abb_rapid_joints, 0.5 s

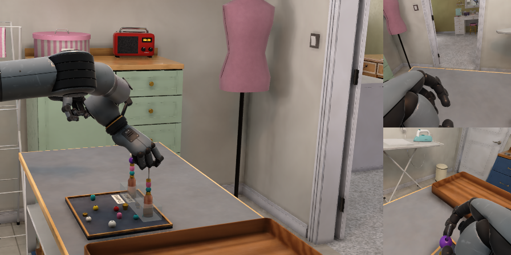R joints 92 48 -92 92 -121 81 -33, 624 -93 161, 38 23 -90, 39 -92 -7, 5, tips 17 30 107, 25 59 109, 6 44 67, -13 41 59. L joints 48 111 -72 138 33 -34 122, 530 293 213, 26 -42 -87, -86 -51 -1, 10, tips 17 -28 107, 26 -64 109, 6 -44 75, -13 -40 66. Torso joints 708. Base. Camera 78 -1494 640, 42 88 -23, 90 -43 4
T_ROB_R: MoveAbsJ [92.0,47.7,-92.4,92.4,-121.3,80.9,-33.2], vmax, fine, tool0;
T_ROB_R: g_MoveTo 5.0;
T_ROB_R: Set_thumb [16.7,30.0,107.2];
T_ROB_R: Set_index [25.1,59.4,109.0];
T_ROB_R: Set_middle [5.6,43.7,66.9];
T_ROB_R: Set_ring [-13.3,41.1,59.0];
T_ROB_L: MoveAbsJ [48.3,111.2,-71.5,137.8,32.7,-33.9,122.0], vmax, fine, tool0;
T_ROB_L: g_MoveTo 9.5;
T_ROB_L: Set_thumb [17.2,-28.0,107.4];
T_ROB_L: Set_index [25.5,-64.3,108.7];
T_ROB_L: Set_middle [5.6,-43.8,74.7];
T_ROB_L: Set_ring [-13.1,-40.4,66.4];
Set_torso [708.2];
Set_base [0.0,0.0,0.0];

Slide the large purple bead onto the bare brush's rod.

T_ROB_R: MoveAbsJ [89.3,45.4,-93.8,90.7,-123.9,79.0,-31.1], vmax, fine, tool0;
T_ROB_R: g_MoveTo 3.7;
T_ROB_R: Set_middle [5.6,43.7,67.4];
T_ROB_R: Set_ring [-13.3,41.2,59.0];
T_ROB_L: g_MoveTo 9.8;
T_ROB_L: Set_thumb [17.2,-27.8,107.5];
T_ROB_L: Set_index [25.0,-64.4,108.6];
T_ROB_L: Set_middle [5.6,-43.8,74.5];
T_ROB_L: Set_ring [-13.2,-40.2,66.0];
